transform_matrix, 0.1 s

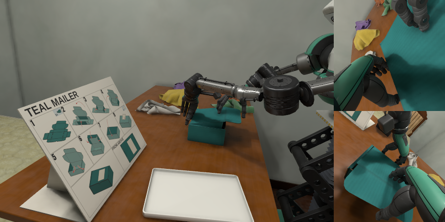R 438 -12 110, 6 0 -100, 100 0 6, 90, tips 15 -5 125, 21 100 125, 4 100 125, -13 101 122, -28 99 105. L 623 5 59, 19 1 -98, -1 100 0, 63, tips 15 -8 124, 21 -86 125, 4 -86 125, -13 -86 122, -28 -88 109. Base. Camera 478 1004 434, 23 -92 -32, -96 -26 5
right matrix: -0.003 0.998 0.065 0.438 1.000 0.003 -0.003 -0.012 -0.003 0.065 -0.998 0.110; gripper: 0.090; thumb: 0.015 -0.005 0.125; index: 0.021 0.100 0.125; middle: 0.004 0.100 0.125; ring: -0.013 0.101 0.122; little: -0.028 0.099 0.105
left matrix: -0.981 -0.008 0.193 0.623 -0.007 1.000 0.006 0.005 -0.193 0.004 -0.981 0.059; gripper: 0.063; thumb: 0.015 -0.008 0.124; index: 0.021 -0.086 0.125; middle: 0.004 -0.086 0.125; ring: -0.013 -0.086 0.122; little: -0.028 -0.088 0.109
base: 0.000 0.000 0.000

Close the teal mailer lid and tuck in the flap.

right matrix: -0.005 0.992 0.123 0.437 1.000 0.005 -0.004 -0.012 -0.004 0.123 -0.992 0.107; gripper: 0.091; thumb: 0.015 -0.006 0.125; index: 0.021 0.099 0.125; ring: -0.012 0.101 0.122; little: -0.028 0.100 0.105
left matrix: -0.981 -0.008 0.193 0.623 -0.007 1.000 0.006 0.005 -0.193 0.005 -0.981 0.059; gripper: 0.062; middle: 0.004 -0.085 0.125
